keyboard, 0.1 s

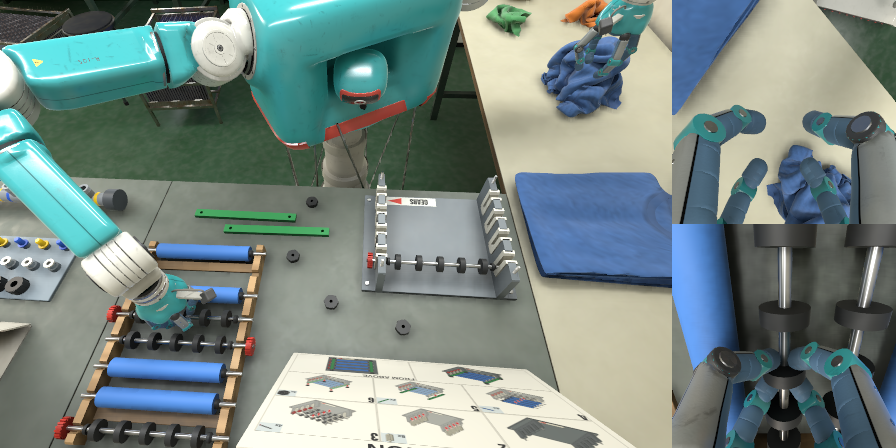R -314 625 218, -1 100 0, -74 -1 -67, 12, tips 0 -13 122, 13 0 122, 0 12 122, -12 0 122. L 535 417 679, 0 100 -1, -100 0 10, 42, tips 0 27 123, 27 0 123, 0 -28 123, -27 0 123. Base. Camera 1417, -3 83 56, 100 3 0

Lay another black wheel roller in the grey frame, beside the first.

R> r15 x12 thumb 0 -1 1 middle 0 0 1 ring -1 0 1
